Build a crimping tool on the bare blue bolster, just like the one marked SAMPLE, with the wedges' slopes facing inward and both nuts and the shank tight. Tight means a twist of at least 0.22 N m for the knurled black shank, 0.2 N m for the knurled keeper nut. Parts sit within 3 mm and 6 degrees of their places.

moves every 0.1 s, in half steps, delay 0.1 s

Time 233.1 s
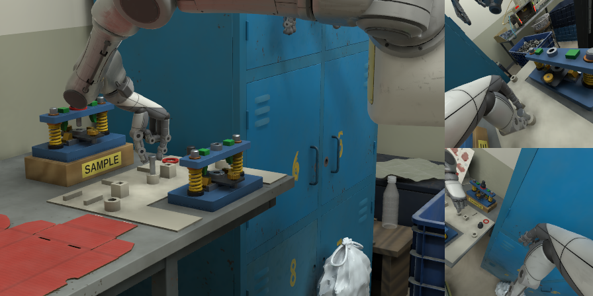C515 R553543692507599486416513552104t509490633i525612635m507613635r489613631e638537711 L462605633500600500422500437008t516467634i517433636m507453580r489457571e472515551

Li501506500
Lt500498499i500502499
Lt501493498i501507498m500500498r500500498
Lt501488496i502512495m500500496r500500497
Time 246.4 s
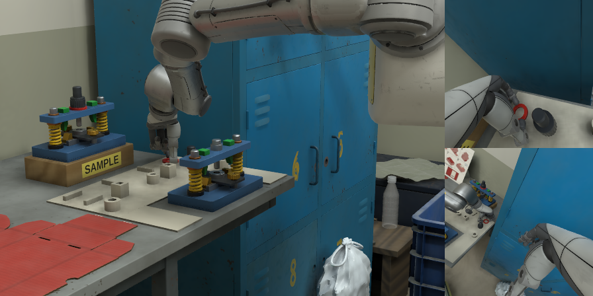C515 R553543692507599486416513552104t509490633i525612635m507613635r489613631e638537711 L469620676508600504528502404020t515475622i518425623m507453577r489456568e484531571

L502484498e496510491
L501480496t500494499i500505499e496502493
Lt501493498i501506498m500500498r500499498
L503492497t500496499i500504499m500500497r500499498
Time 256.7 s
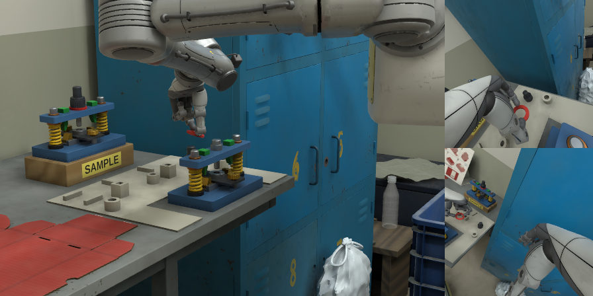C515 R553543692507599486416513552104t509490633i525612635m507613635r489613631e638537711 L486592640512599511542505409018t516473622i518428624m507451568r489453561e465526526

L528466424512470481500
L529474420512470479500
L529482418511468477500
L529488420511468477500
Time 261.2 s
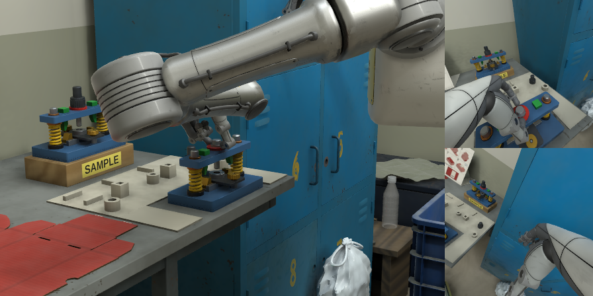C515 R553543692507599486416513552104t509490633i525612635m507613635r489613631e638538711 L496596614530590533573501432017t516473622i518427624m507451568r489453561e470549495

hold
L502500498t500495499i500505498
Lt500499500i500501500
L502500498t500501500i500499500
hold
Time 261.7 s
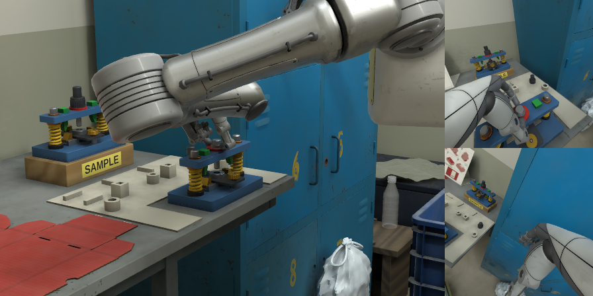C515 R553543692507599486416513552104t509490633i525612635m507613635r489613631e638538711 L496596614530590533573501432018t516473622i518427624m507451568r489453561e471549495

Lt500502500i500498500
Lt499504500i499495500m500501505r500502504
L502488498t499507500i499493499m500501506r500501506
L502478498t499505500m500500506r500501506
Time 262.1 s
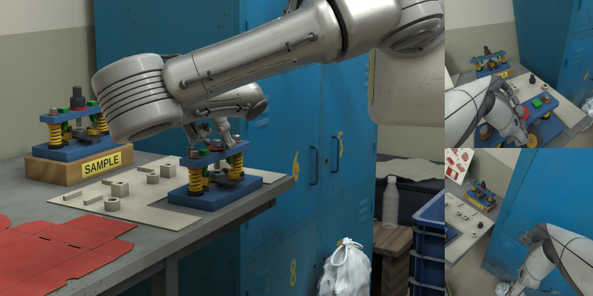C515 R553543692507599486416513552104t509490633i525612635m507613635r489613631e638538711 L496595614530590533573501432024t515477622i517422624m507452572r489455564e470549495

L502482498t500502500m500500506r500501506
Lm500501506
Lr500501503
hold
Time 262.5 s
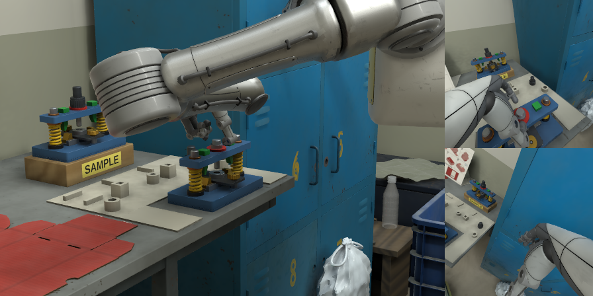C515 R553543692507599486416513552104t509490633i525612635m507613635r489613631e638538711 L496593614530590533573501432027t515479622i517419623m507453580r489456571e470547495

Lm500500501
Lt499502503i500496504m500500505
Lt497510509i502486511m499499522
Lt495522511i503476511m498477544
Lt495525507i507476506m500442547
Lt497519501i506488501m501445529
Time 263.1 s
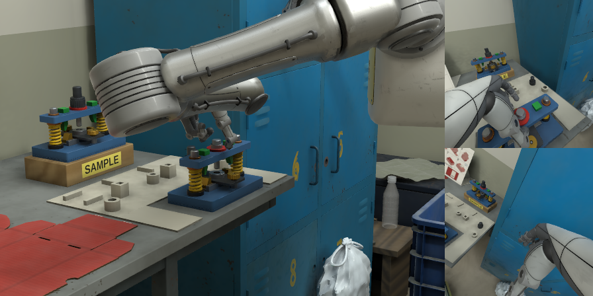C515 R553543692507599486416513552104t509490633i525612635m507613635r489613631e638538711 L496593614530590533573501432048t512490632i518403634m506450606r489456571e470547495

Li505495500m502460509
Lt499504499i502498499m501483500
Li501496499
Lm500497500
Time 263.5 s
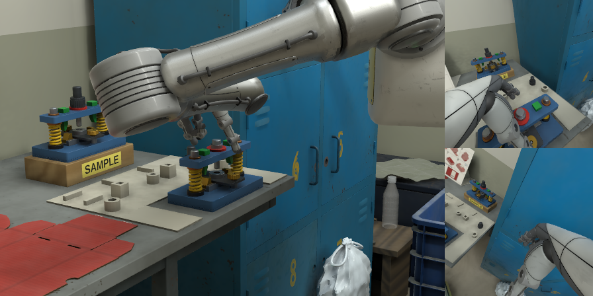C515 R553543692507599486416513552104t509490633i525612635m507613635r489613631e638538711 L496593614530590533573501432104t509510633i525389635m507389635r489456571e470547495

hold
L502496498t501495501i500503501m500503500
L500476502498500502500t501492501i500507501m500507500
L498456511t502490501i500510500m500509500
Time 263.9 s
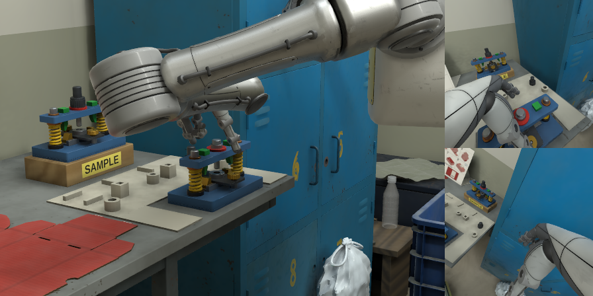C515 R553543692507599486416513552104t509490633i525612635m507613635r489613631e638538711 L496591614529590532573501432098t509505634i525391636m507391635r489456571e469546496

L494454528495500505500t502490500i500510499m500510500
L490466545492500508500t502490500i500509499m500510500
L486484558490502508500t502490500i500509500m500511500e485460579
L485500561488502511500t502489500i500510500m500511500e490466582
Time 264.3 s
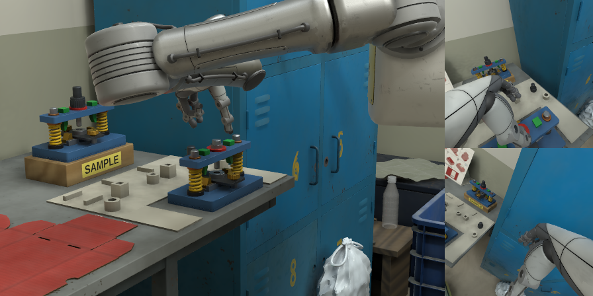C515 R553543692507599486416513552104t509490633i525612635m507613635r489613631e638538711 L494585621526592528573501432075t511494634i525403635m507402635r489456571e467539504

L487508560488500511500t502489500i500511500m500511500e496478583
L487510560490500510500t502490500i500511500m500511500e502486582
L487512560490500512500t499500500i500501500m500501500e505486579
L487512560490500512500t500495499i500503500m500503499r500500499e510488582
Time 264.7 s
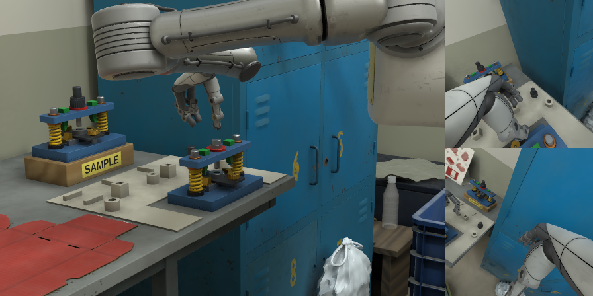C515 R553543692507599486416513552104t509490633i525612635m507613635r489613631e638537711 L490587637518597519572500431049t513481634i525416635m507416635r489456571e466533526

L487512560490500510500t500501500m500503500r500500501e514490581
L485512561490498510500t501497500i500505500m500505500e515486579
L485512561490500512500t500497500i500502500m500501500r501500500
L487512560490500512500t500499500m500501500r501500500
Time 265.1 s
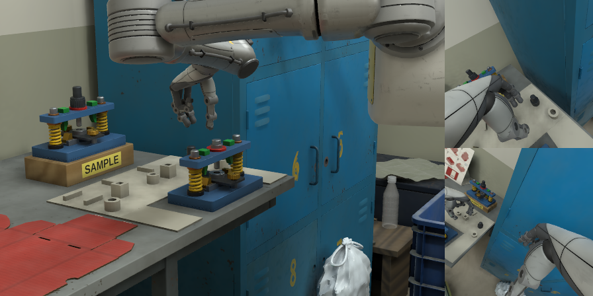C515 R553543692507599486416513553104t509490633i525612635m507613635r489613631e638538711 L486591650511599510572499431044t514479634i525419635m507419635r489456571e469529543

L487512560490500512500t500499500
L486516558490500512500t500495500i500503500m500504500r500500499
L487526554492500510500t500499500i500501500m500501500r499500500
L490534545494500510500t500501500m500499500e534512560
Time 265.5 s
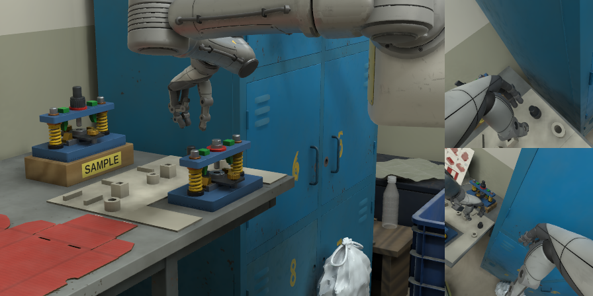C515 R553543692507599486416513553104t509490633i525612635m507613635r489613631e637537711 L483595663503600502572499431039t514476634i525421635m507422635r490456571e476529558

L492542530495500507500e528518543
L497542515e520528526
L499528504e511524512
Le503506505
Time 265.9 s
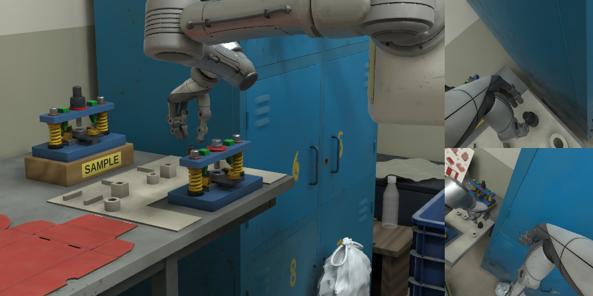C515 R553543692507599486416513552104t509490633i525612635m507613635r489613631e638537711 L481603668500600499572499431043t514479634i525420635m507420635r489456571e480533564

L501500496
hold
hold
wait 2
L502514498
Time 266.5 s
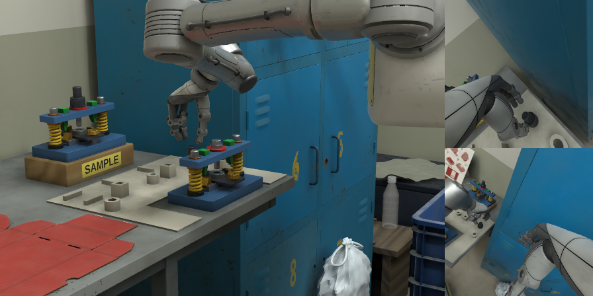C515 R553543692507599486416513552104t509490633i525612635m507613635r489613631e637537711 L481603668500600500572500431043t514479634i525420635m507420635r489456571e480533564

L502530498
L502542498
L502544498
L503538497
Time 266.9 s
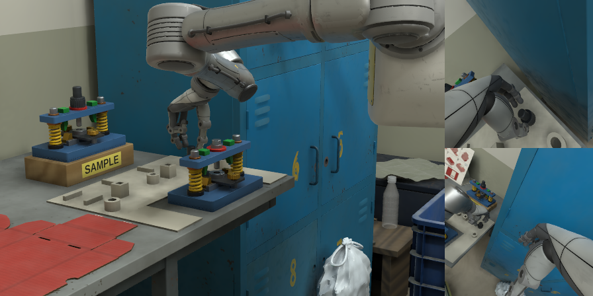C515 R553543692507599486416513552104t509490633i525612635m507613635r489613631e637537711 L481609668500600500572500431043t514479634i525420635m507420635r489456571e481537564

L502526498
L502512498
hold
hold
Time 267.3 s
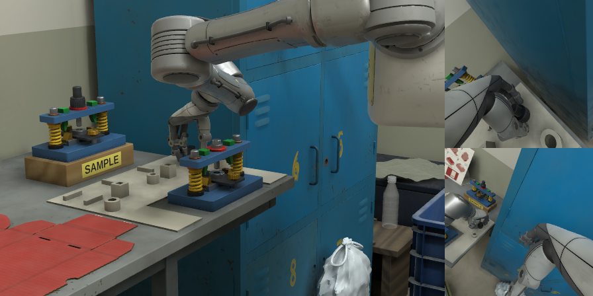C515 R553543692507599486416513552104t509490633i525612635m507613635r489613631e637537711 L482616668500600500572500431043t514479634i525420635m507420635r489456571e482542565

Lt500499500i500501500m500501500
Lt501496500i500504500m500505500
hold
Lt501496500i500504500m500505500
Lt500497500i500504500m500505500
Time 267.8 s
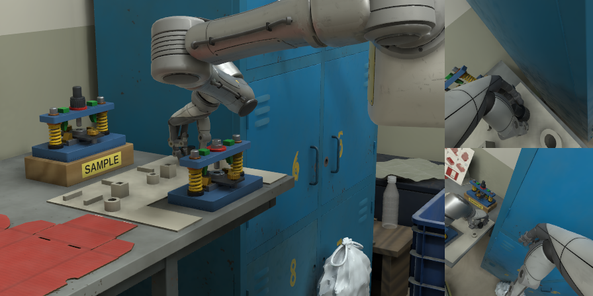C515 R553543692507599486416513552104t509490633i525612635m507613635r489613631e637537711 L482616668500600500572500431034t514475634i525424635m507425635r489456571e482542565

Lt500497500i500504500m500505500
Lt500497500i500504500m500505500
Lt500500501i500505500m500499500
Lt500497499i500501499m500502499
Lt501489498i500503499m500505498r500500498
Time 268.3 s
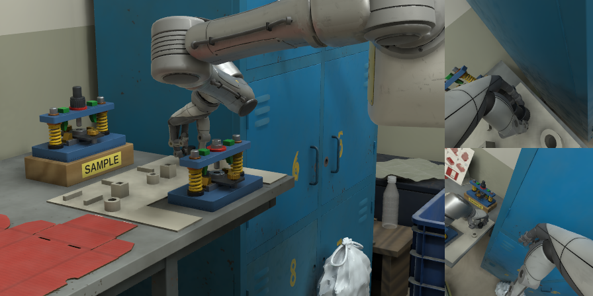C515 R553543692507599486416513552104t509490633i525612635m507613635r489613631e637537711 L482616668500600500572500431029t515474634i525429636m507428635r489456571e482542565

Lt501487497i499504499m500506498r500500497
L502490498t501489497r500500497
L501478496t501488497i499507498m500507498r500500497e499484504
L503460487500496500500t501488497r500500497e491470498
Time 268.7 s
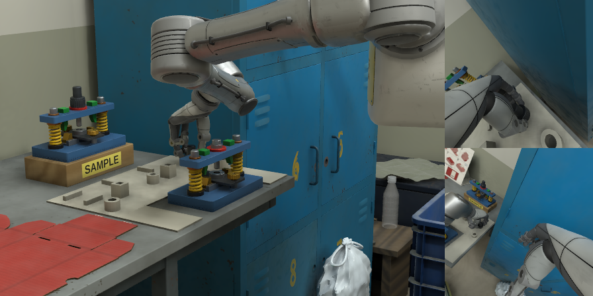C515 R553543692507599486416513552104t509490633i525612635m507613635r489613631e637537711 L482615668500600500572500431027t515471634i525428635m507429635r489456568e482542565

L508444474500490500500t501487497r500500497
L517440447500480500500t501486497m500507498r500499497
L522442423500472500500t501484496i499508498m500508497r500499497
L527446410498466500500t501483496m499509497r500499497e475474461
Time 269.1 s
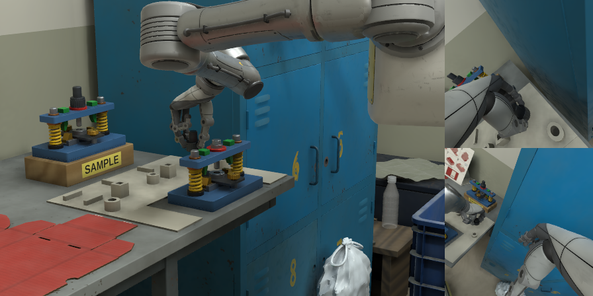C515 R553543692507599486416514552104t509490633i525612635m507613635r489613631e638537711 L484604660500600501579501439026t515471634i526429635m507429635r489456564e478535561

L529450408498464500500t501484496r500499497e481478469
L529450408498464500500t501484496e483480469
L527452408498464498500t501484496r500499499e486482472
L526452406496464499500t501484496r500499499e486478472
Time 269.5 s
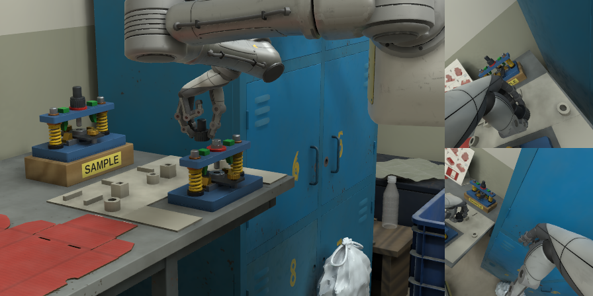C515 R553543692507599486416513552104t509490633i525612635m507613635r489613631e638537711 L489593640499600502592501462026t515471634i526429635m506429635r489454561e473531551

L529452408496464499500t501484496e488448482
L529454410496464499500t501484496e490408492
L526462414496466499500t501484496e497398495
L519490436496476501500t501484496e502422502
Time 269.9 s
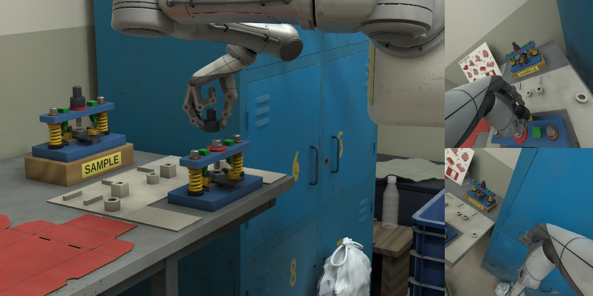C515 R553543692507599486416513552104t509490633i525612635m507613635r489613631e638537711 L495583619500600501600500490026t515471634i526429635m506429635r489454560e470515545

L512518461496486501500t501484496e507456511
L504518481498492498500t501484496e504482507
Lt501484496e503492505
Lt501484496
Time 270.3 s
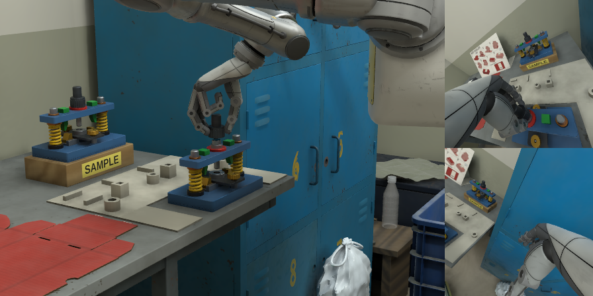C515 R553543692507599486416514552104t509490633i525612635m507613635r489613631e638537711 L496586614500600501600500497026t515471634i526429635m506429635r489454560e470509546

L503498497498500500500t501484496
Lt501484496
Lt501484496
Lt501484496
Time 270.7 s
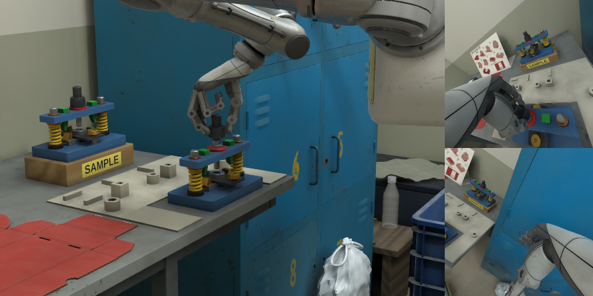C515 R553543692507599486416513552104t509490633i525612635m507613635r489613631e638537711 L496586614500600500600500497026t515471634i526429635m506429635r489454560e470509547

Lt501484496
Lt500484496
Lt500484496
L502500498t500484496
L502510498t500484496
L502520500498500500500t500484496
L502516500t500484496
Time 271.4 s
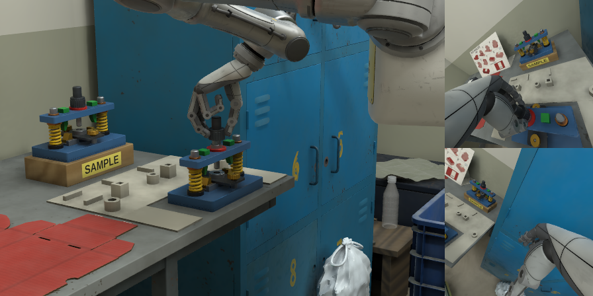C515 R553543692507599486416513552104t509490633i525612635m507613635r489613631e638537711 L496588614500600499600500497026t515471634i526429635m506429635r489454560e470510547

L502508498t500484496m501508497
L500502498t500484496
Lt500484496
L499500496t500483495
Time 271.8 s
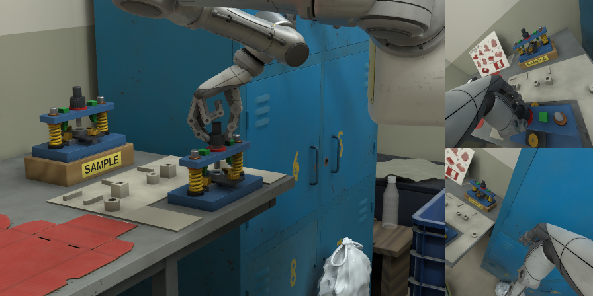C515 R553543692507599486416513552104t509490633i525612635m507613635r489613631e638537711 L496590614500600499600500497026t515471634i526429635m507429635r489454560e471512548

Lt500483495
L503498495t500483495m499508497
L505498495t500483496
L505498497t500484496
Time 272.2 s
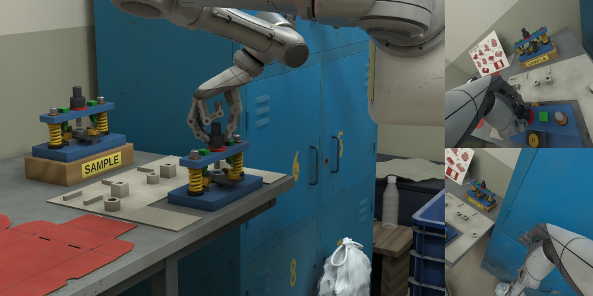C515 R553543692507599486416513552104t509490633i525612635m507613635r489613631e638537711 L496590614500600499600500497026t515471634i526429635m507429635r489454560e470512548

L506498499t500484496
L504498501t500484496m500509497
L502496502t500484496
L500496502t500484496
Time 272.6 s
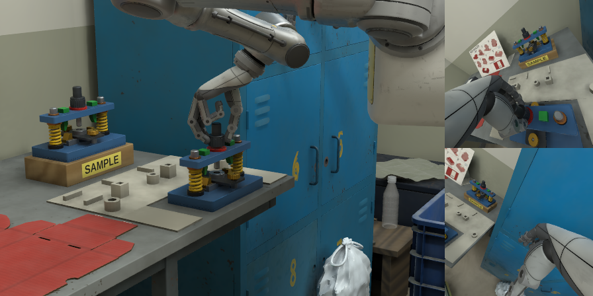C515 R553543692507599486416513552104t509490633i525612635m507613635r489613631e638537711 L496590614500600498600500497026t515471634i526429635m507429636r489454560e471512548

Lt500484496
L500498500t500484495
L500498498t500484495
Lt500484495
L502500498t500483496
Lt500483496
Lt500483496
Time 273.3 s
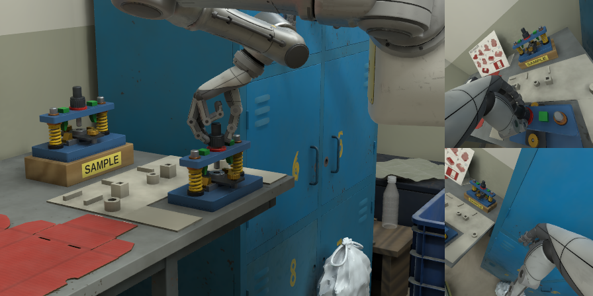C515 R553543692507599486416513552104t509490633i525612635m507613635r489613631e638537711 L496591614500600499600500497026t515471634i526429635m507430635r489454560e471512548

Lt500483495
Lt500483495
L502498498500508500500t500483495
L502498498500546500500t500483495
L502500498500584500500t500483495e482472436
L503500497502602500500t500484495
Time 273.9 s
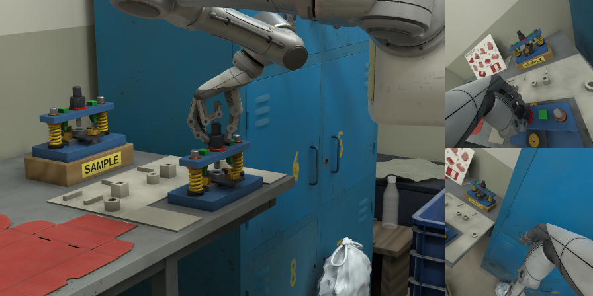C515 R553543692507599486416513552104t509490633i525612635m507613635r489613631e638537711 L496591614499600498597500475026t515471634i526429635m507430635r489454560e468509541

L503498495502608500500t500483495e482478402
L501498496502610500500t500483496
L502500498502610498500t500484496e495472411
L501500496502608498500t500483496
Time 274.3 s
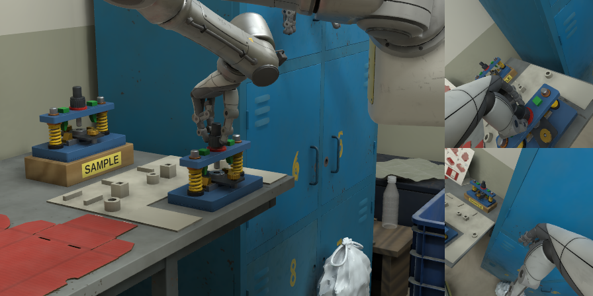C515 R553543692507599486416513552104t509490633i525612635m507613635r489613631e638537711 L496591614498600499558500419026t515471634i526429635m507430635r489454560e466505526

L501498496502608498500t500483496e514432479
L502500498502608498500t500483496
L500500498502606498500t500483496
L500498498502606498500t500483496e555398619
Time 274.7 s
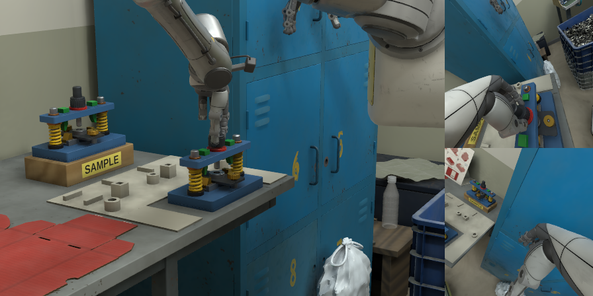C515 R553543692507599486416513553104t509490633i525612635m507613635r489613631e638538711 L496591614498600501471500404026t515472634i526430635m507430635r489454560e471485526

L500498498500608498500t500483496
L500498498498608498500t500483495e551472628
L500498500498608498500t500483495e528516598
L500498498498608500500t500483495e505552567
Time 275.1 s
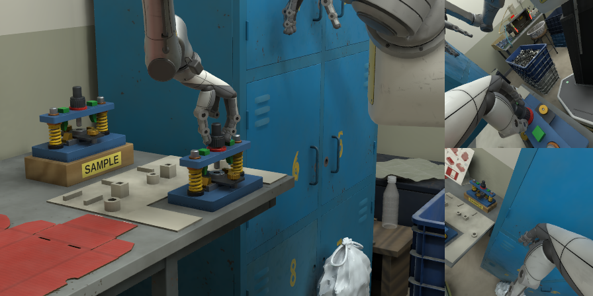C515 R553543692507599486416513552104t509490633i525612635m507613635r489613631e638537711 L496591614500600503411501455026t515472634i526430635m507430635r489454560e480477549

L500500498498606500500t500483495e495570552
L500500498498608500500t500483495e497574550
L502498500498608500500t500483495m500509496e499578551
L500500500497606503500t500483496e515558558
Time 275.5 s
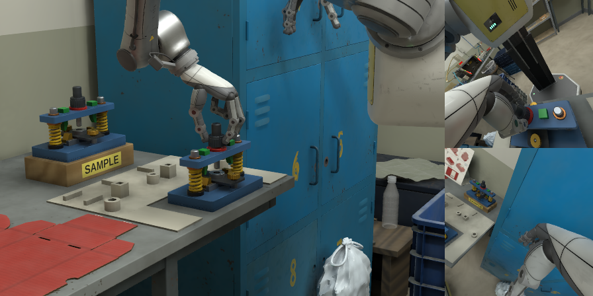C515 R553543692507599486416513553104t509490633i525612635m507613635r489613631e638537711 L496591614502600503406501533026t515471634i526429635m507430635r489454560e479491558

L500500500498606502500t500483495
L502498500498608502500t500484496
L502498500498608502500t500484496
L502500500498608502500t500483496
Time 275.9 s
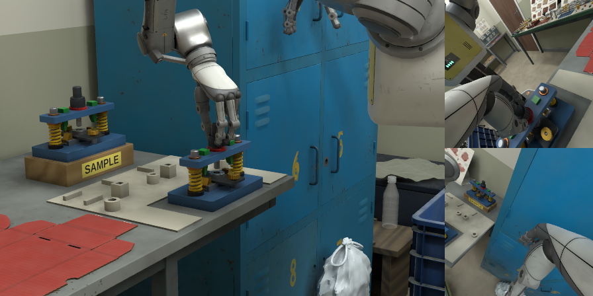C515 R553543692507599486416513552104t509490633i525612635m507613635r489613631e638537711 L496591614502600501458500591026t515471634i526429635m507430635r489454560e487493570

L502500498498608502500t500483496e530488532
L502498500498608502500t500483495m500508497e511496512
L502500500500600502500t500487497i499505499m500506498
L502500500500566502500t500496499i500502499m500502499
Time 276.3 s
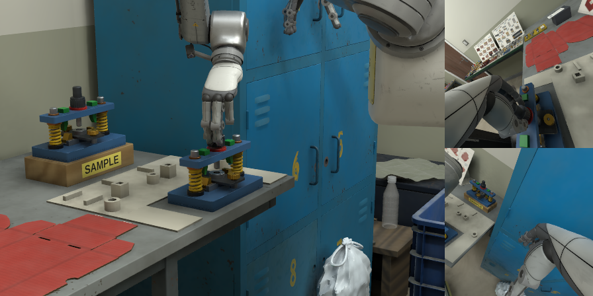C515 R553543692507599486416514552104t509490633i525612635m507613635r489613631e637537711 L496591614502600499536500593026t515472634i526430635m507430635r489454560e490489574

L504498499500530500500t500501500i500499500m500499500
hold
L502500500500494500500t500501500i500499500m500499500
L502500498500454502500t500501500i500499500
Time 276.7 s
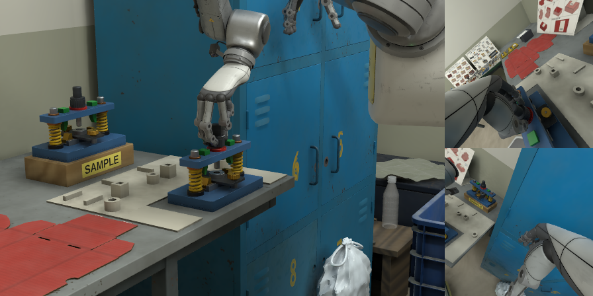C515 R553543692507599486416513552104t509490633i525612635m507613635r489613631e638537711 L496591614502600499555500583029t515473634i526428635m507428635r489454560e491488574

L502498498500414500500t500503500i500497500m500497500
L500498498500396500500t499506500i500494500m500493500r500501503
L499500496502392500500t499504500m500493500r500501506
L499500496502392498500m500496500r500501506e463538461
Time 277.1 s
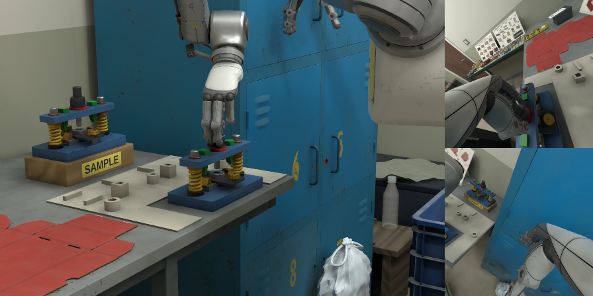C515 R553543692507599486416513552104t509490633i525612635m507613635r489613631e638537711 L496591614501600500496501600039t514477634i526423635m507422635r489454562e485496570

L501498496502392498500r500501506
L501498496502392498500i500499500r500501505
L501498496502392498500r500501504
L499498496502392498500
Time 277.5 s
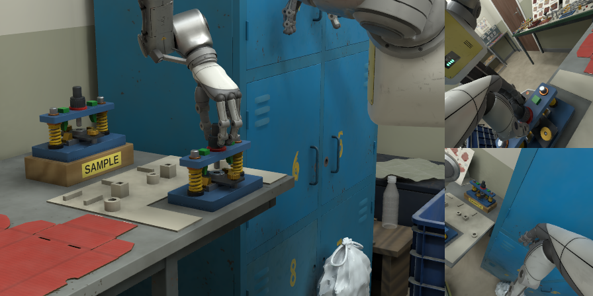C515 R553543692507599486416513552104t509490633i525612635m507613635r489613631e638537711 L496591614501600501432500573042t514479634i526421635m507420635r489456569e479501561

L501498496502390498500r500501501e462498410
L501498496503390497500
L501496496503392497500
L503496495503392497500
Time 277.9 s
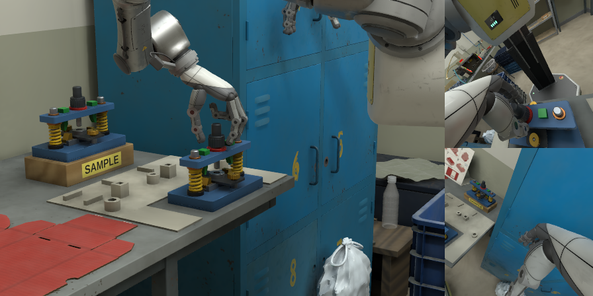C515 R553543692507599486416513552104t509490633i525612635m507613635r489613631e638537711 L496591614500600502400500501042t514479634i526420635m507420635r489457571e470500543

L503496495502392498500
L502498498502390498500
L502496500504390499500
L503496497504392499500
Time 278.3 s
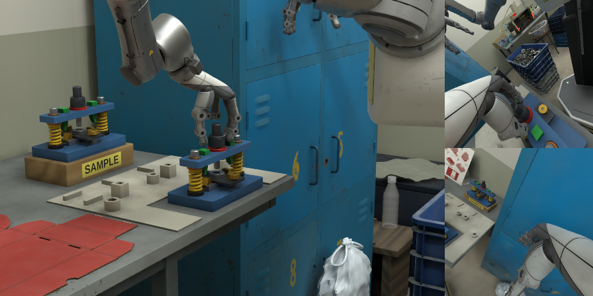C515 R553543692507599486416513552104t509490633i525612635m507613635r489613631e638538711 L496591614500600501430501428042t514479634i526420635m507420635r489457571e468494527

L505496497502392500500
L504496499502392500500
L502496500500392500500
L501498496500392502500
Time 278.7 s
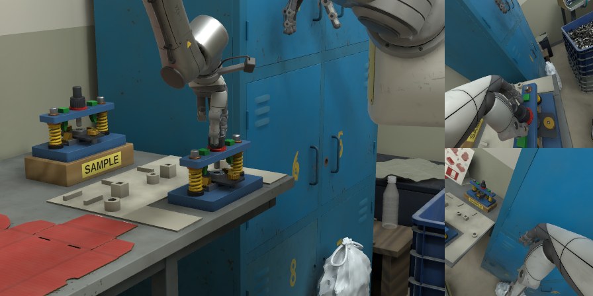C515 R553543692507599486416514552104t509490633i525612635m507613635r489613631e638537711 L496591615501600502514502401042t514479634i526420635m507420635r489457571e476476536

L501498494498392502500
L501498496498392502500e531504585
L501500496497392503500e526520580
L503500493497392503500
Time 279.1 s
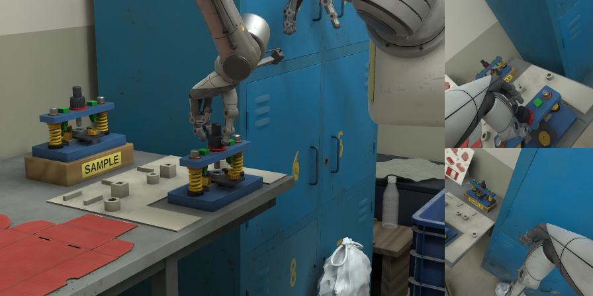C515 R553543692507599486416513552104t509490633i525612635m507613635r489613631e638537711 L496591615501600502582500442042t514479634i526420635m507420635r489457571e482475552

L505498495497398503500e514540562
L505498497497438503500e497544531
L505500495496478501500
hold
